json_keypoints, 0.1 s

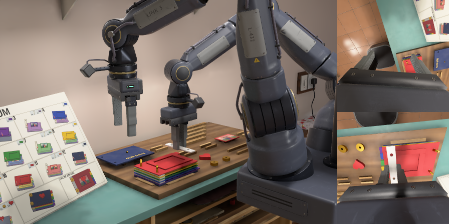R 400 166 101, 0 -1 -100, -1 100 -1, 19. L 320 432 229, 0 0 -100, 94 -34 0, 96. Base. Camera -524 1078 519, 71 -67 -24, -69 -73 -2
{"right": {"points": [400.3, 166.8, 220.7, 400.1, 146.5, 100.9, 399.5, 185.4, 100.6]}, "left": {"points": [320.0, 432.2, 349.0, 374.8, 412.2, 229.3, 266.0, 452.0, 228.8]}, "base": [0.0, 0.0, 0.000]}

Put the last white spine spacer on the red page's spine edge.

{"right": {"points": [401.2, 227.6, 220.0, 401.4, 217.4, 100.0, 401.1, 237.4, 99.9]}, "left": {"points": [320.0, 432.3, 348.8, 374.8, 412.3, 229.0, 265.9, 452.1, 228.7]}, "base": [0.1, 0.0, 0.000]}
